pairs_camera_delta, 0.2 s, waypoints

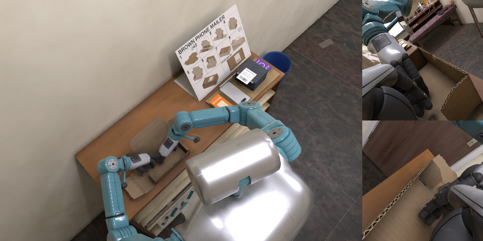R -60 161 1287, -2 42 91, -73 61 -30, 65, tips 14 6 124, 21 86 126, 4 85 125. L -143 213 1249, 26 46 85, -78 61 -10, 15, tips 15 -32 125, 21 -61 126, 3 -62 125. Base. Camera 1223, -6 -47 -88

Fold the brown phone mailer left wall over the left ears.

R: position x=+3 y=+6 z=+13 rotation rx=-0.6 ry=-0.1 rz=-0.1 grip=-3 thumb thumb_x=+1 thumb_y=+3 thumb_z=+0 index index_x=+0 index_y=-3 index_z=+0 middle middle_x=+0 middle_y=+0 middle_z=+1 | L: position x=-3 y=-4 z=+3 rotation rx=+0.0 ry=-0.7 rz=+0.1 grip=-1 thumb thumb_x=+0 thumb_y=+0 thumb_z=+0 index index_x=+0 index_y=-1 index_z=+0 middle middle_x=+0 middle_y=-1 middle_z=+0 | base forward=+0 left=+0 turn_left=+0.0
